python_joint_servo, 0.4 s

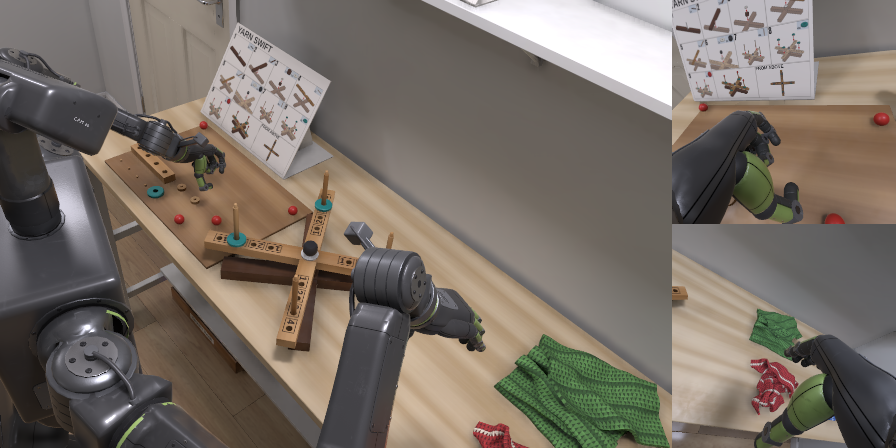R joints 84 66 -49 113 -105 97 -140, 459 -314 366, 0 0 -100, 100 0 0, 96, tips 15 -12 123, 21 106 124, 4 106 125, -13 107 122, -28 104 102. L joints 59 97 -91 117 27 -37 112, 404 470 83, 29 -25 -92, -70 -72 -2, 33, tips 16 -14 109, 16 -80 110, 6 -43 74, -10 -41 66, -21 -39 59. Torso joints 438. Base. Camera 74 -659 1023, 39 63 -67, 89 -45 9
right.servo_j([1.468, 1.149, -0.849, 1.969, -1.825, 1.696, -2.443])
right.gripper.move(0.096)
right.move_thumb(0.015, -0.012, 0.123)
right.move_index(0.021, 0.106, 0.124)
right.move_middle(0.004, 0.106, 0.125)
right.move_ring(-0.013, 0.107, 0.122)
right.move_little(-0.028, 0.104, 0.102)
left.servo_j([1.035, 1.685, -1.591, 2.042, 0.463, -0.654, 1.959])
left.gripper.move(0.033)
left.move_thumb(0.016, -0.014, 0.109)
left.move_index(0.016, -0.080, 0.110)
left.move_middle(0.006, -0.043, 0.074)
left.move_ring(-0.010, -0.041, 0.066)
left.move_little(-0.021, -0.039, 0.059)
torso.move(0.438)
base.move(0.000, 0.000, 0.000)

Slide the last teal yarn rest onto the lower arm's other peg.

right.servo_j([1.469, 1.148, -0.849, 1.968, -1.825, 1.697, -2.443])
left.servo_j([1.077, 1.866, -1.803, 2.110, 0.243, -0.689, 2.313])
left.move_middle(0.006, -0.044, 0.074)
